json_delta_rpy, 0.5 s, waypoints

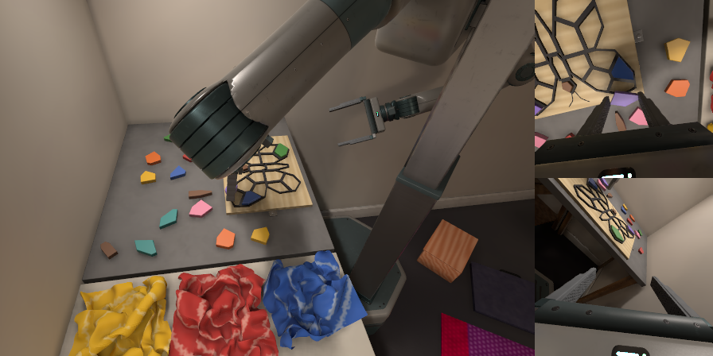R 233 -85 57, 74 54 -41, 65 -39 66, 128. L 319 417 49, 7 7 -100, -67 74 0, 65. Base. Camera -126 853 691, 42 -59 -69, -78 -62 5

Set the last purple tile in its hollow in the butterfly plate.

{"right": {"position": {"x": 0.1, "y": 0.1, "z": 0.0}}, "left": {"position": {"x": -11.2, "y": -12.9, "z": -12.3}, "rotation": {"roll": -0.2, "pitch": 0.1, "yaw": 0.3}, "grip": 0.46}, "base": {"forward": -0.1, "left": -0.1, "turn_left": 0.0}}
